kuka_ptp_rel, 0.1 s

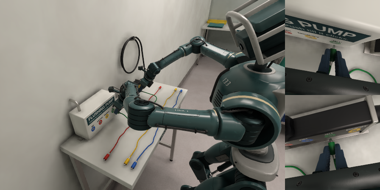R joints 102 29 -121 85 74 -50 66, 623 -159 908, 50 1 -86, 1 -100 0, 13. L joints 92 23 -105 79 68 -62 65, 627 106 909, 49 0 -87, 0 -100 0, 13. Torso joints 379. Base. Camera 138 697 1508, 40 -74 -55, -88 -47 -1

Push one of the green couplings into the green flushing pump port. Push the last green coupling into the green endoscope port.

R: PTP_REL {A1 -0.20, A2 -0.32, A3 0.15, A4 -0.69, A5 0.27, A6 0.03, A7 -0.43}
R: GRIP(0.1)
L: PTP_REL {A1 -0.08, A2 -0.28, A3 0.16, A4 -0.83, A5 0.27, A6 0.09, A7 -0.62}
L: GRIP(0.0)
